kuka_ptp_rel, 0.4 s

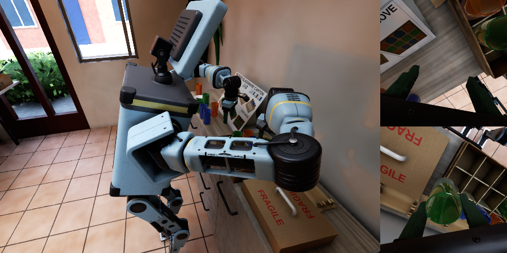R joints 127 43 -98 109 104 -89 24, 448 -191 204, 0 1 -100, -65 76 0, 55. L joints 115 39 -94 113 -86 88 27, 431 150 135, 1 0 -100, -74 -68 0, 82. Torso joints 467. Base. Camera 24 -685 689, 17 81 -56, 97 -23 -3

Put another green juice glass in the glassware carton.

R: PTP_REL {A1 -0.02, A2 -2.86, A3 0.43, A4 2.58, A5 0.67, A6 1.13, A7 4.87}
R: GRIP(48.7)
L: PTP_REL {A1 -0.11, A2 15.47, A3 -0.17, A4 2.64, A5 -0.69, A6 1.22, A7 -12.75}
SET_torso({t1 1.3})
